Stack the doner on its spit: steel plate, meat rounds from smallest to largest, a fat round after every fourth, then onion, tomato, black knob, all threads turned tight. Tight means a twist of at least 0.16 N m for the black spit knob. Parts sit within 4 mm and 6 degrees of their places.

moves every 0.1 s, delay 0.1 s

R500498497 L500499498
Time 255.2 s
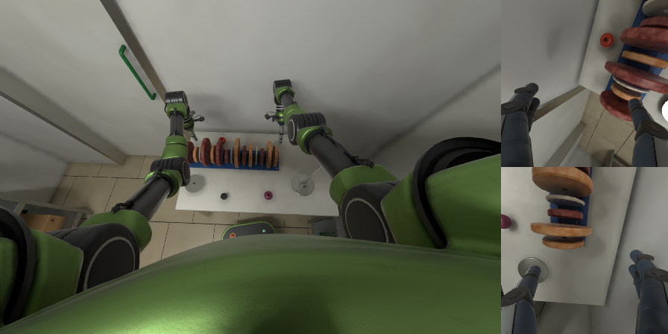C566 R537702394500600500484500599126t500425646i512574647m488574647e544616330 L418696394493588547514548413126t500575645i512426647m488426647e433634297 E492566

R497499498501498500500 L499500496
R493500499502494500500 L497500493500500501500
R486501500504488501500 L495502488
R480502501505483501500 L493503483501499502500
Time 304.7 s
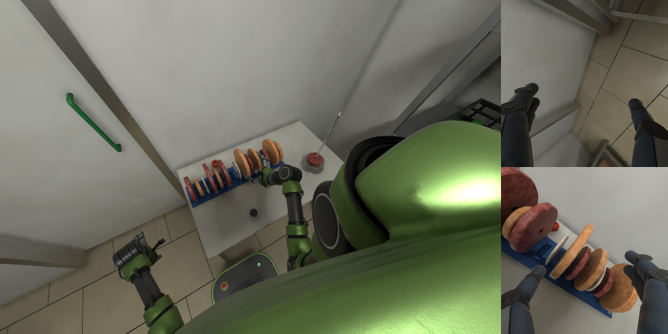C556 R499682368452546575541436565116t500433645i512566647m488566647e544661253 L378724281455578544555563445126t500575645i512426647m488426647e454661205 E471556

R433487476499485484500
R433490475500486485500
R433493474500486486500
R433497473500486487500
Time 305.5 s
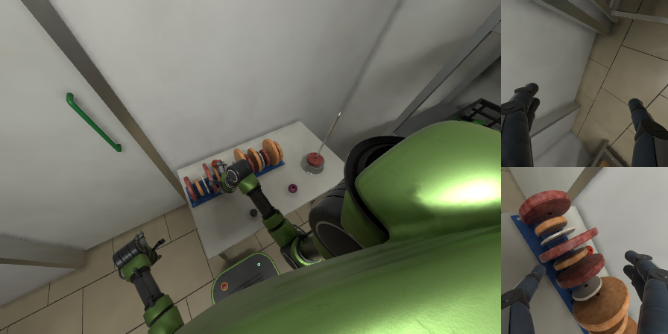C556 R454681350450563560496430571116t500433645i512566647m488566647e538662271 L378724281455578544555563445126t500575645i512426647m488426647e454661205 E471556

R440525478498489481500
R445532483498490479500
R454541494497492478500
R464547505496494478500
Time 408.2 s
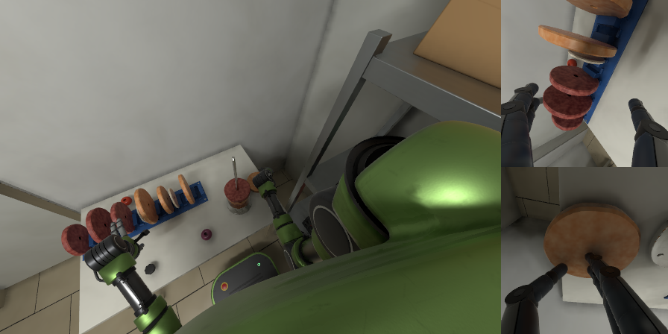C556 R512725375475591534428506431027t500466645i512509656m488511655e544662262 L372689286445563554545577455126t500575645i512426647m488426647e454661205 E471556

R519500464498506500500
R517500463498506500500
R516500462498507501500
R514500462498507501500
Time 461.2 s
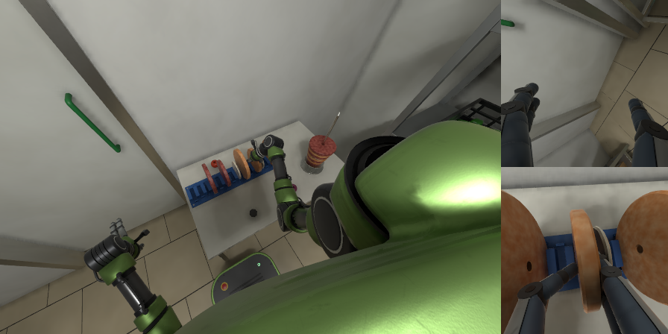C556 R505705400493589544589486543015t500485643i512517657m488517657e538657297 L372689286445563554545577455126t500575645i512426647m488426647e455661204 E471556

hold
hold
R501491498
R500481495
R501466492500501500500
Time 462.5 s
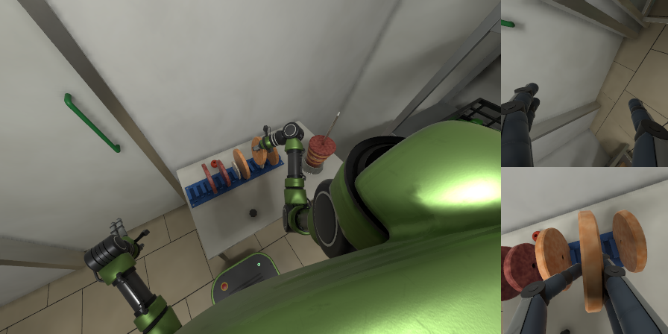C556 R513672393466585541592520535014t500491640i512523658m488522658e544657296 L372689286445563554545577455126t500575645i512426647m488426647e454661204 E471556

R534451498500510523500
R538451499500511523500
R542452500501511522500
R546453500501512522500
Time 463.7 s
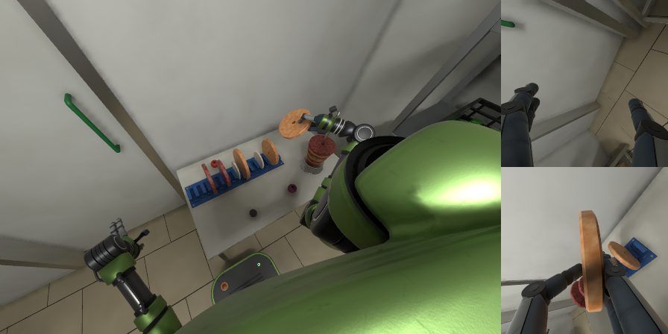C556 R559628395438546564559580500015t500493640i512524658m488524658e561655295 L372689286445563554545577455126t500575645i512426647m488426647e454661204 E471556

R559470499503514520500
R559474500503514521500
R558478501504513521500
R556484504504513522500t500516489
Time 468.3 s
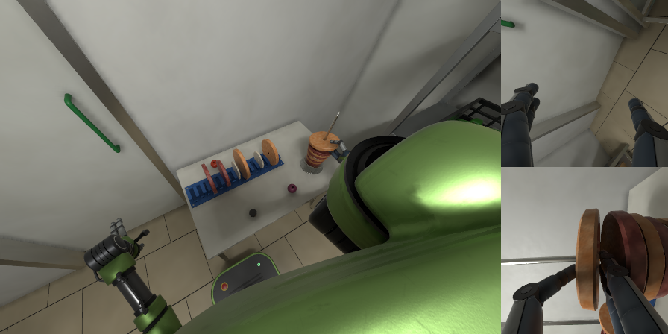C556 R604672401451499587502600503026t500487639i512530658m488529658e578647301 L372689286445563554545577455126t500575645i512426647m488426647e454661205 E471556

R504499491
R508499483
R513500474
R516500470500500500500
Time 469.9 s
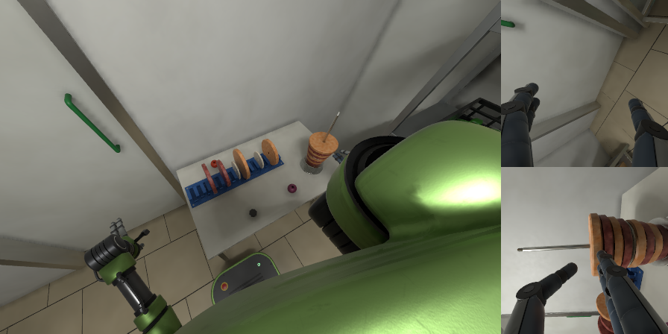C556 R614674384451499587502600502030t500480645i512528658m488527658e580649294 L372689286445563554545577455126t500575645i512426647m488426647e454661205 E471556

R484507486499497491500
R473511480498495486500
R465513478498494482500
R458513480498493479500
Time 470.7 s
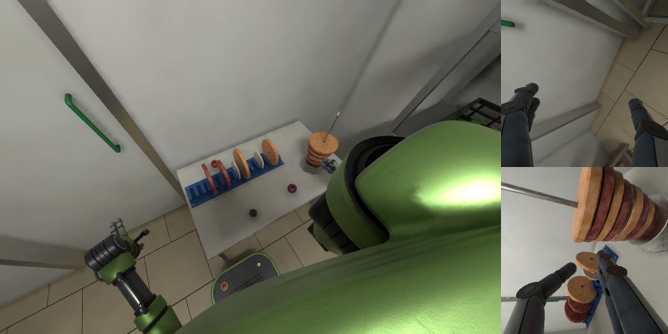C556 R591681375444523579540592501031t500480645i512528658m488527658e563658283 L372689286445563554545577455126t500575645i512426647m488426647e454661205 E471556

R447502501499489478500
R446501504500489478500
R447500505500489479500
R447500506501489479500
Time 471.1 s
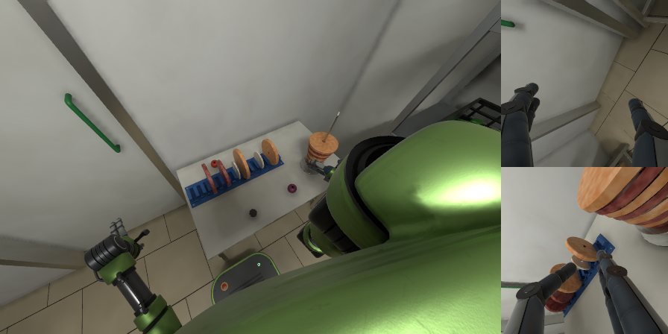C556 R574683376442539572561579507031t500480645i512528658m488527658e554660279 L372689286445563554545577455126t500575645i512426647m488426647e454661205 E471556

R447500507501488479500
R448500507502488479500
R449501508502488479500
R450502508502488480500
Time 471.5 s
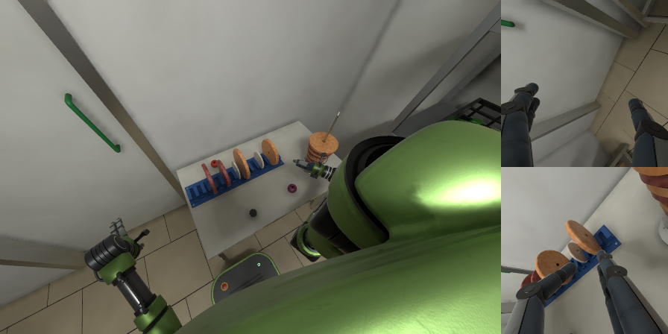C556 R554684379445553564579559519031t500480645i512528658m488527658e549661277 L372689286445563554545577455126t500575645i512426647m488426647e454661205 E471556

R451503509501488480500
R452503509502488480500
R453505510502489479500
R455507511502489479500
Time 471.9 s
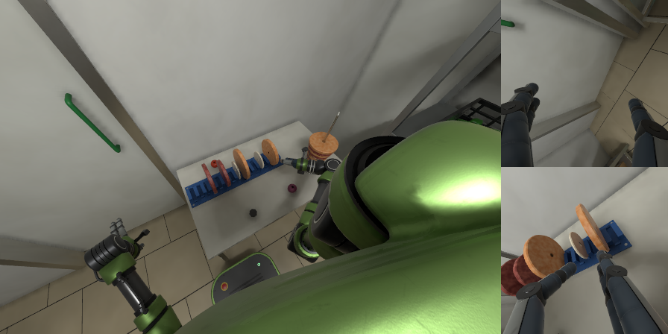C556 R540685382450563559586541529031t500480645i512528658m488527658e546661276 L372689286445563554545577455126t500575645i512426647m488426647e454661205 E471556

R456510513501489479500
R458512515501489479500
R460515518501490478500
R462518521500490478500
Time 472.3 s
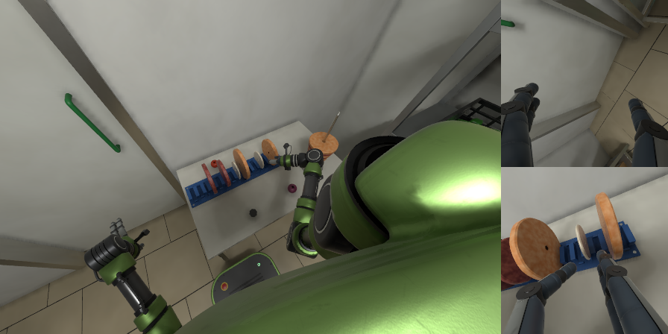C556 R526690387460573555589519541031t500480645i512528658m488527658e545661280 L372689286445563554545577455126t500575645i512426647m488426647e454661205 E471556

R464524523499491479500
R469531526499494483500
R474537526499496488500
R481536523
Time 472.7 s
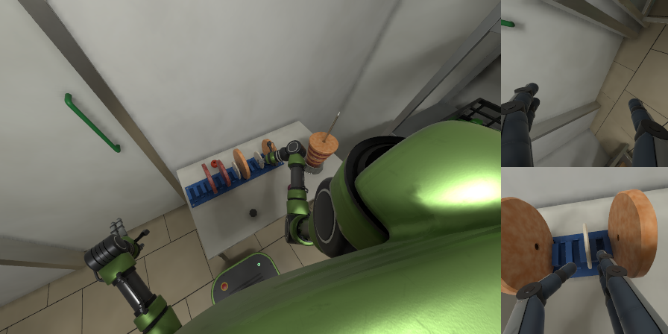C556 R516700395472581551588501548031t500480645i512528658m488527658e543659288 L372689286445564554545577455126t500575645i512426647m488426647e454661205 E471556

R486532519500499497500
R489525514
R491519510
R494511506
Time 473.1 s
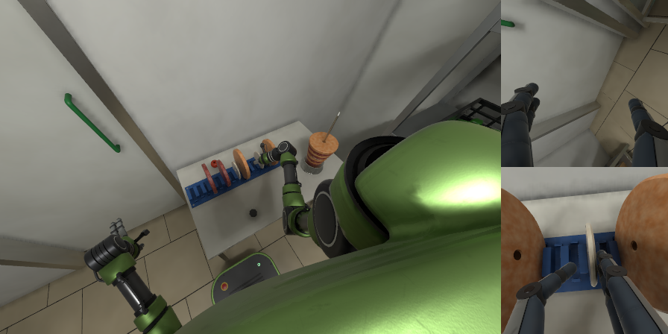C556 R511709400473582551587498549031t500480645i512528658m488527658e542658294 L372689286445563554545577455126t500575645i512426647m488426647e454661204 E471556

hold
hold
hold
Rt500503500
Rt500518496
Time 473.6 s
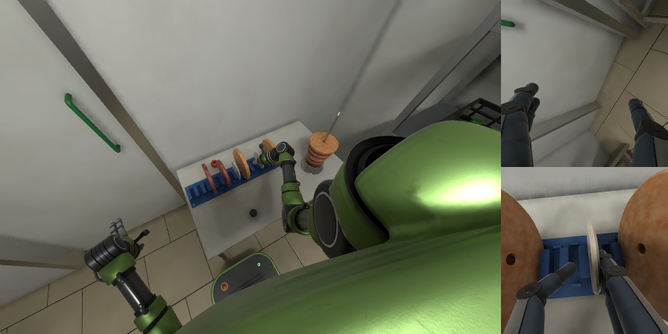C556 R510711401473582551587498549030t500480645i512528658m488527658e542657295 L372689286445563554545577455126t500575645i512426647m488426647e454661205 E471556

Rt500524490
Rt500524487
Rt500523485
Rt500520482
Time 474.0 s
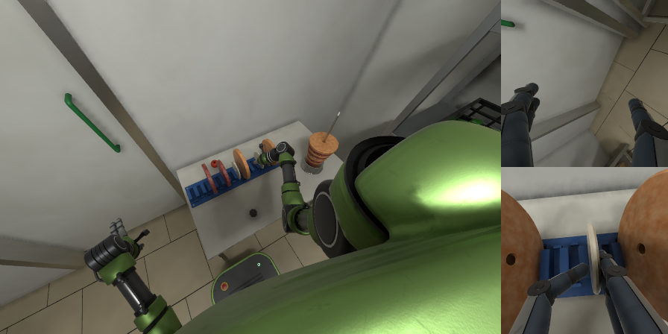C556 R510711401473582551587498549007t500504636i512528658m488528658e542657295 L372689286445563554545577455126t500575645i512426647m488426647e454661205 E471556

Rt500519482
Rt500518481
Rt500518481
Rt500517480
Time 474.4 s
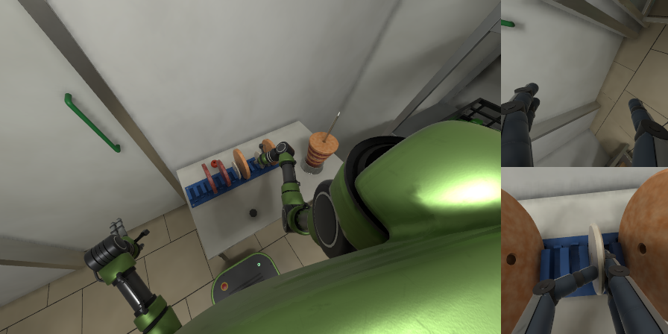C556 R510711401473582551587499549006t500511630i512534658m488534658e542657295 L372689286445563554545577455126t500575645i512426647m488426647e454661205 E471556

Rt500517480
Ri500492500
hold
hold
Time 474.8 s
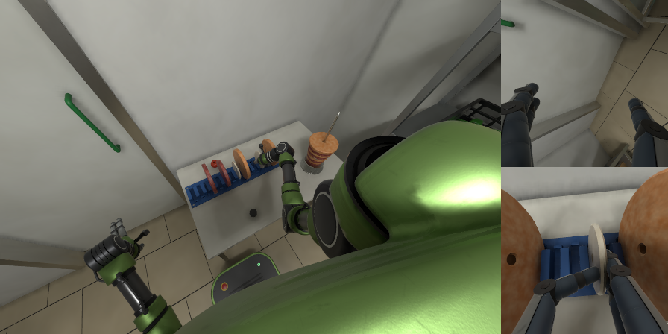C556 R510711401473582551587499549006t500513628i512536658m488536658e542657295 L372689286445563554545577455126t500575645i512426647m488426647e454661205 E471556

R499491496
R498482493
R500466490500501502500
R504454488500501506500
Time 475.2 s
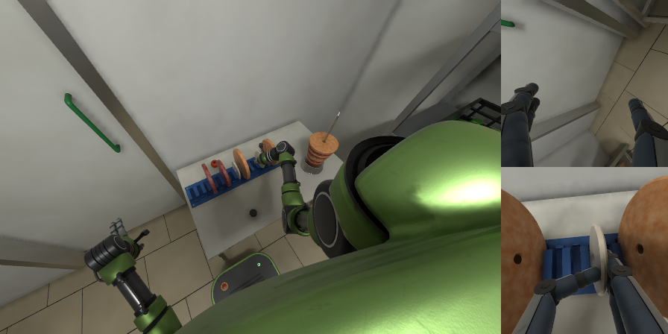C556 R510706400473582551587499549006t500513627i512536658m488536658e542658293 L372689286445563554545577455126t500575645i512426647m488426647e454661204 E471556

R511445488499503512500
R517441488499504518500
R522441489500505522500
R526441490501506524500
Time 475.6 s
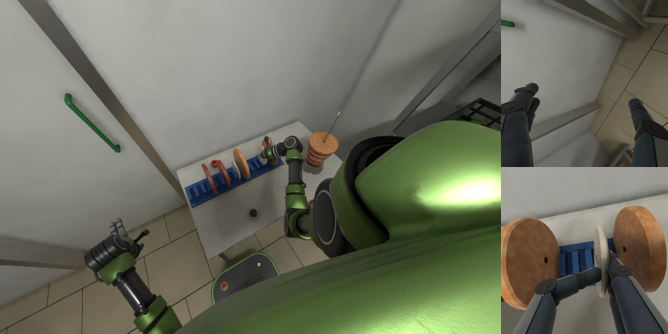C556 R515685396459575551588518544006t500514626i512537658m488537658e544659290 L372689286445563554545577455126t500575645i512426647m488426647e454661205 E471556

R529441492501507525500
R532441494501507525500
R536441495502508524500
R539442496502509524500
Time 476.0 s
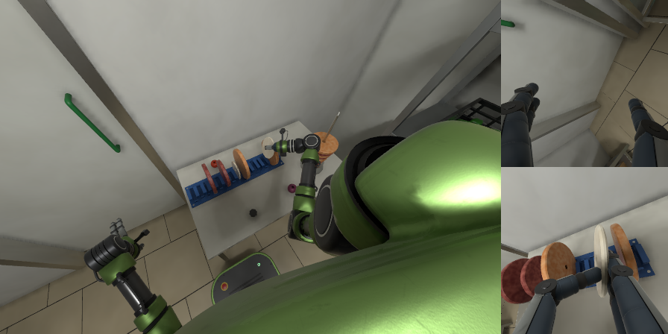C556 R524668394446563556584539538006t500514626i512537658m488537658e548659289 L372689286445563554545577455126t500575645i512426647m488426647e454661205 E471556

R542442496502509523500
R545443497502509524500
R547445497501510523500
R549447497501510524500
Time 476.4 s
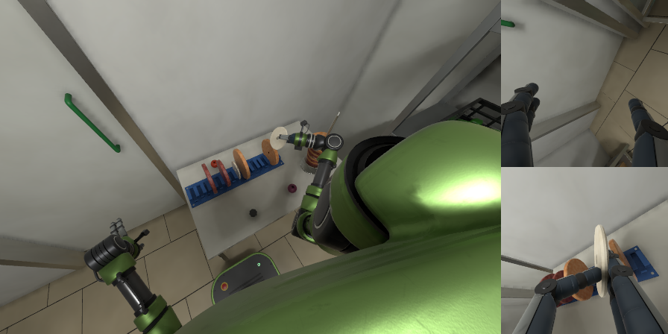C556 R538649394437547563574560530006t500514626i512537658m488537658e552659289 L372689286445563554545577455126t500575645i512426647m488426647e454661205 E471556

R551449497501510523500
R553451497501510524500
R555453497500510523500
R556456498499510524500
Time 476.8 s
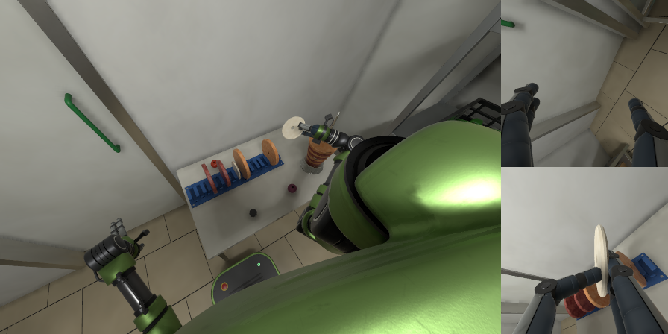C556 R558631394435528571557580521006t500514626i512537658m488537658e557657291 L372689286445563554545577455126t500575645i512426647m488426647e454661205 E471556

R556459499499509524500
R556463499499509524500
R557467500500509524500
R557472502499509524500
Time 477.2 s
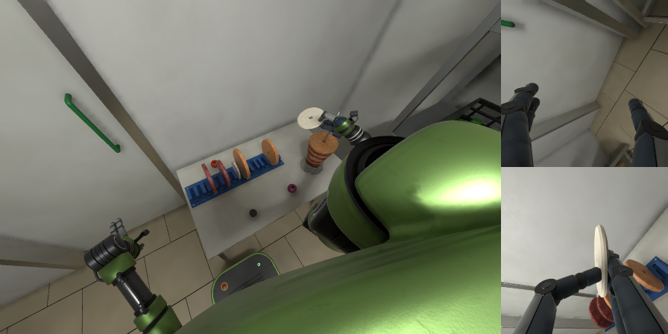C556 R574620394436514576538591515006t500514626i512537658m488537658e563656293 L372689286445563554545577455126t500575645i512426647m488426647e454661205 E471556

R556478504499509524500
R555483507499509524500
R552492510499509523500
R548499513499509522500
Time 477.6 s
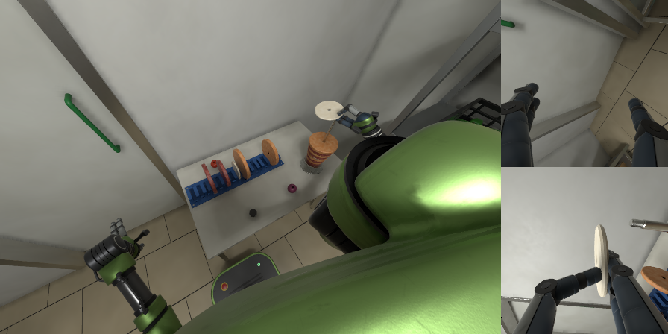C556 R593613397442498582513599511006t500514626i512537658m488537658e569654294 L372689286445563554545577455126t500575645i512426647m488426647e454661205 E471556

R538505512499508518500
R528507510499507514500
R516506506499505508500
hold
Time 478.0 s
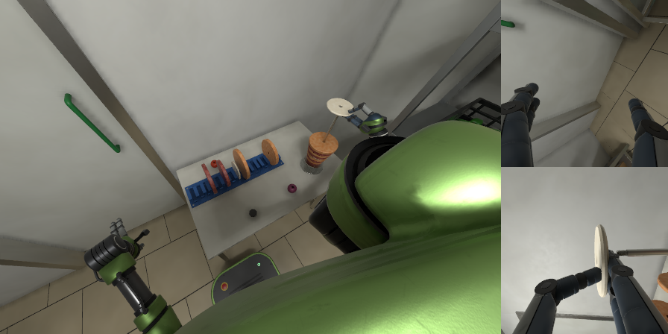C556 R604615401450490586496600509006t500514626i512537658m488537658e570653295 L372689286445563554545577455126t500575645i512426647m488426647e454661205 E471556

hold
hold
hold
R500502499500500498500
R500506499499500495500
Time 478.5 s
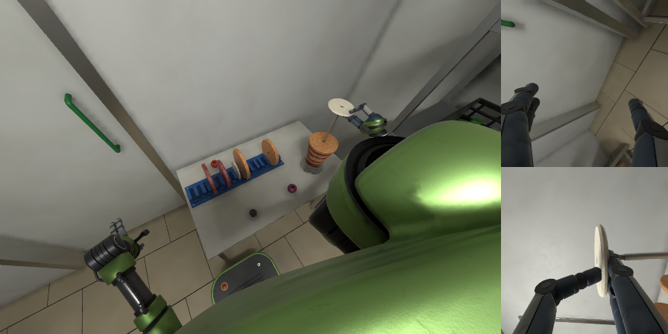C556 R604616402451490586495600509006t500514626i512537658m488537658e570653295 L372689286445563554545577455126t500575645i512426647m488426647e454661205 E471556

R501511499498500494500
R500516498498500495500
R500520498
R499524498
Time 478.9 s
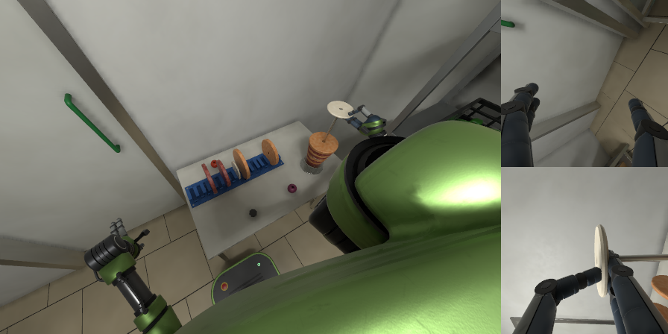C556 R605620402450495587501600507006t500514626i512537658m488537658e571652295 L372689286445563554545577455126t500575645i512426647m488426647e454661205 E471556

R499534498
R499544498
R499557498
R500564498
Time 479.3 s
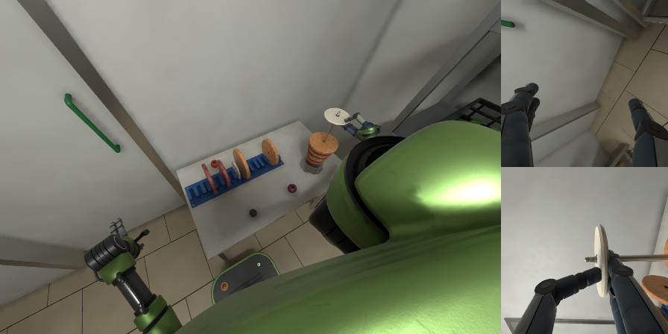C556 R605635402450495587501600507006t500514626i512537658m488537658e570653295 L372689286445563554545577455126t500575645i512426647m488426647e454661205 E471556

R500566499
R500562499
R499551498
R499539498
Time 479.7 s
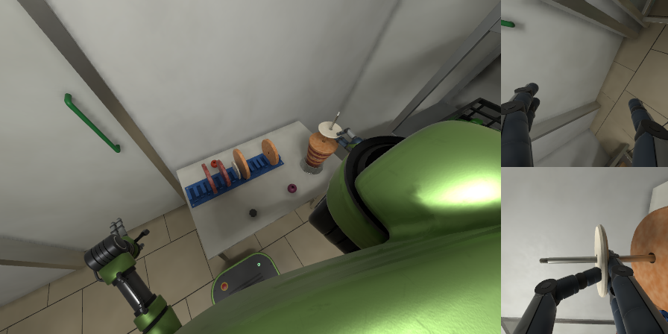C556 R605654402450494587501600507006t500514626i512537658m488537658e573651298 L372689286445563554545577455126t500575645i512426647m488426647e454661205 E471556

R499529498
R499522499
R499514499
hold
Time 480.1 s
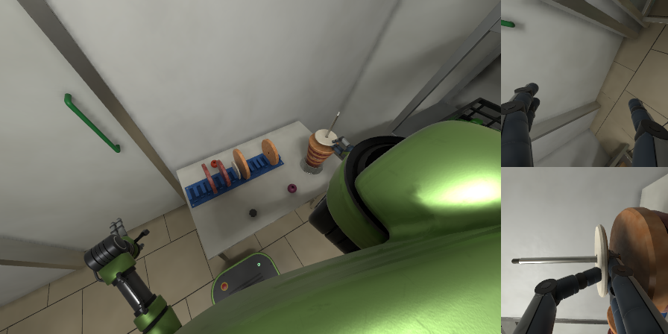C556 R605664402450495587501600507006t500514626i512538658m488537658e576649301 L372689286445563554545577455126t500575645i512426647m488426647e454661205 E471556

hold
R500499498
hold
hold
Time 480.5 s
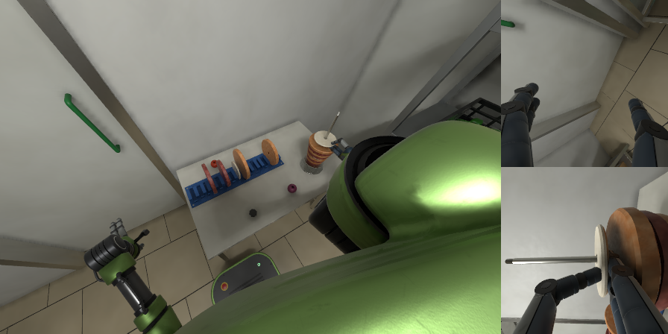C556 R605665402450495587501600506006t500514626i512538658m488537658e577648301 L372689286445563554545577455126t500575645i512426647m488426647e454661205 E471556

Rt500484513i500499500m500499500
Rt500477515i500499500m500499500
Rt500477515i500499500m500499500
Rt500475511m500501500
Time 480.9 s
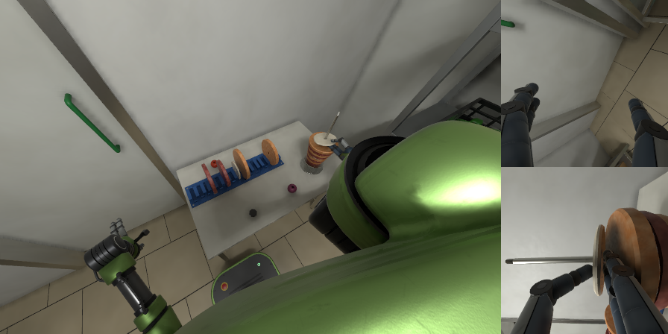C556 R605665402450495587501600506023t500496640i512537658m488535658e577648301 L372689286445563554545577455126t500575645i512426647m488426647e454661205 E471556

Rt500473508i500501500
Rt500482505
Rt500493502
Ri500499500
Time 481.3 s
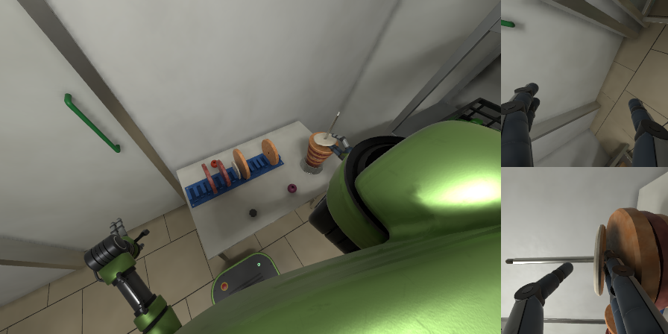C556 R605665402450495587501600506048t500473647i512539658m488538658e577648301 L372689286445563554545577455126t500575645i512426647m488426647e454661205 E471556

Rt500502500
hold
Rt500501500
hold
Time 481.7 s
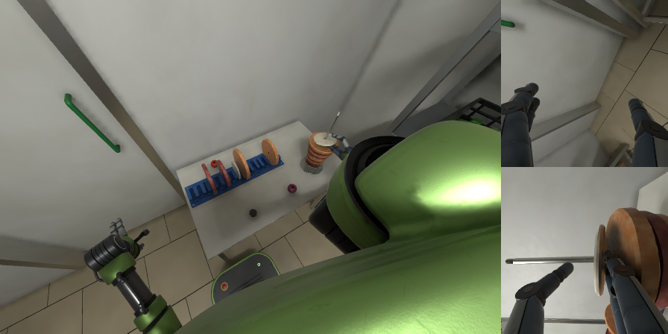C556 R605665402450495587501600506046t500476647i512538658m488538658e577648301 L372689286445563554545577455126t500575645i512426647m488426647e454661205 E471556

hold
R504499491
R508500483
R513501474
R516501469
